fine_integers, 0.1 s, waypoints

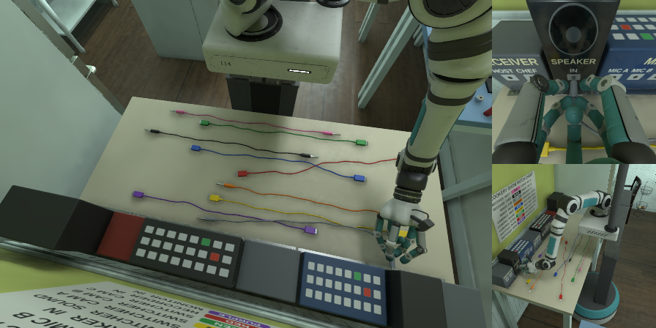R 495 467 61, 86 0 -51, -41 -59 -70, 23, tips 0 -28 146, 27 -9 147, 4 9 144, 12 -16 93, -10 -1 145. Base. Camera 598 126 735, -39 -15 -91, -21 98 -7
49503,46684,6092,-21347,10891,-12173,2294,0,-2809,14637,2736,-923,14665,358,909,14427,1227,-1648,9298,-970,-139,14467,0,0,0

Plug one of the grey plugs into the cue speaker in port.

51406,46656,6372,-21430,10898,-12139,1936,0,-2800,14675,2738,-908,14587,-395,-81,13722,1229,-1646,9281,229,332,13763,-9,0,4
